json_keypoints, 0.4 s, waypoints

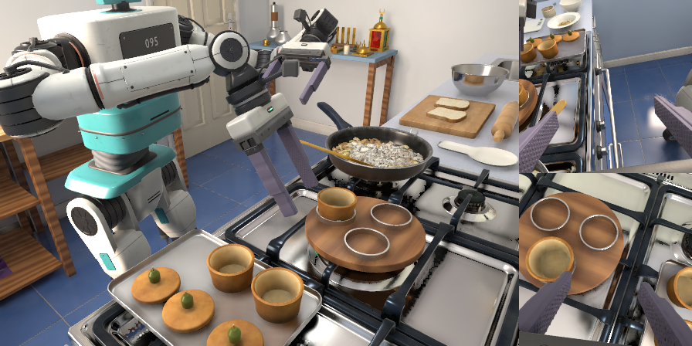R 632 -254 155, 49 -1 -87, -4 -100 0, 90. L 461 91 216, -17 -81 -57, -97 24 -5, 128. Base. Camera 811 -785 493, -38 80 -47, 91 42 -3
{"right": {"points": [573.5, -252.0, 260.1, 633.8, -198.8, 155.4, 629.8, -308.6, 155.0]}, "left": {"points": [481.1, 187.9, 284.4, 388.8, 109.1, 212.7, 532.2, 73.4, 219.9]}, "base": [0.0, 0.0, 0.000]}

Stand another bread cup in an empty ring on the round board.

{"right": {"points": [507.7, -369.0, 235.5, 581.4, -331.7, 132.5, 552.0, -437.6, 131.8]}, "left": {"points": [481.0, 188.0, 284.4, 388.7, 109.3, 212.6, 532.2, 73.6, 219.9]}, "base": [0.2, 0.0, 0.000]}
